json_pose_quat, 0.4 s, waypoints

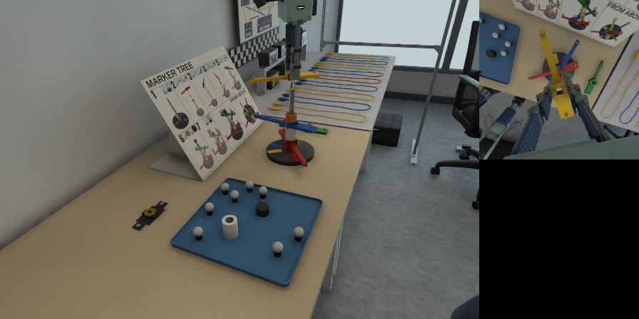R 601 -267 255, 0 0 -100, 71 -70 0, 32. Base. Camera 188 477 491, 54 -66 -51, -79 -61 -5
{"arm": {"position": [0.601, -0.267, 0.255], "rotation": [0.002, 0.922, 0.387, 0.000], "gripper": 0.032}, "base": [0.000, 0.000, 0.000]}

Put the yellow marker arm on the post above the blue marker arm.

{"arm": {"position": [0.601, -0.267, 0.218], "rotation": [0.000, 0.922, 0.387, 0.004], "gripper": 0.021}}
